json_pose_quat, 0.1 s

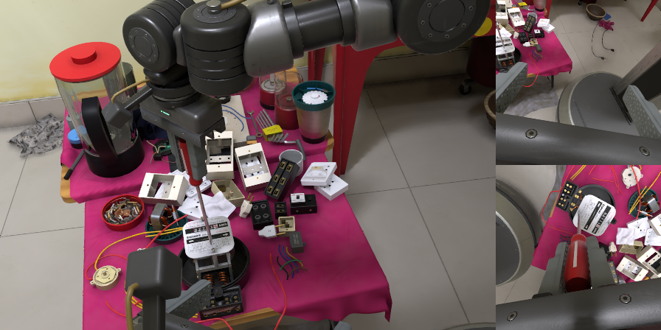R 444 -298 299, 0 0 -100, 71 -71 0, 20. L 369 45 428, -45 -74 -49, -87 50 5, 110. Camera 371 296 808, -1 -75 -66, -99 8 -9
{"right": {"position": [0.444, -0.298, 0.299], "rotation": [0.002, 0.924, 0.383, 0.002], "gripper": 0.020}, "left": {"position": [0.369, 0.045, 0.428], "rotation": [0.446, 0.444, -0.741, 0.233], "gripper": 0.110}}

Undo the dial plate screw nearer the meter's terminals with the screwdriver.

{"right": {"position": [0.446, -0.302, 0.299], "rotation": [0.002, 0.987, 0.161, 0.001], "gripper": 0.000}}
